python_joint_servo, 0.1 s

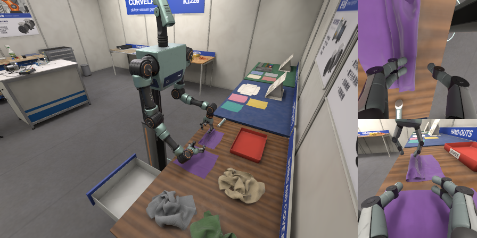R joints 3 -1 47 76 -77 -39, 342 -4 854, 1 95 -31, 100 -1 0, 59, tips 0 -39 146, 12 37 147, -12 38 147. L joints -13 -7 97 -7 -92 -1, 309 200 861, -14 0 -99, -99 1 14, 42, tips 0 30 145, 12 -29 147, -12 -29 147. Torso joints 923. Base. Camera 721 -871 1716, -45 70 -55, 85 53 -2
right.servo_j([0.054, -0.021, 0.814, 1.319, -1.348, -0.673])
right.gripper.move(0.059)
right.move_thumb(0.000, -0.039, 0.146)
right.move_index(0.012, 0.037, 0.147)
right.move_middle(-0.012, 0.038, 0.147)
left.servo_j([-0.220, -0.123, 1.691, -0.126, -1.608, -0.020])
left.gripper.move(0.042)
left.move_thumb(0.000, 0.030, 0.145)
left.move_index(0.012, -0.029, 0.147)
left.move_middle(-0.012, -0.029, 0.147)
torso.move(0.923)
base.move(0.000, 0.000, 0.000)

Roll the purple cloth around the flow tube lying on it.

right.servo_j([0.054, -0.021, 0.815, 1.319, -1.347, -0.672])
right.gripper.move(0.060)
right.move_index(0.012, 0.038, 0.147)
left.servo_j([-0.249, -0.127, 1.715, -0.129, -1.604, -0.024])
left.move_thumb(0.000, 0.029, 0.146)
